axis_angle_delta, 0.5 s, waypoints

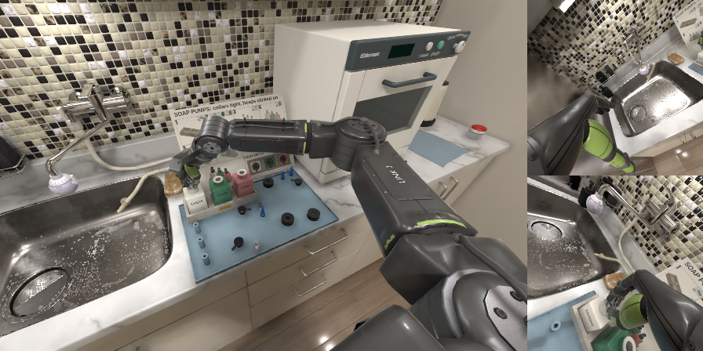R 594 -61 985, 6 3 -100, 85 52 6, 7, tips 15 34 124, 24 56 126, 7 56 125, -10 42 58, -22 41 52. L 364 422 1268, 0 0 -100, -100 0 0, 96, tips 15 12 123, 21 -106 124, 4 -106 125, -13 -107 122, -28 -104 102. Base. Head -28 41. Camera 97 -38 1407, 66 -36 -66, -47 -88 0

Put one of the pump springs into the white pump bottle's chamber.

right gripper: 1.2; thumb: 0.0 -0.4 0.0; index: 0.0 0.3 0.0; middle: 0.0 0.3 0.0; ring: 0.0 0.0 0.0; little: 0.0 0.0 0.0
left position: 0.0 0.0 0.0
base: 0.0 0.0 0.0
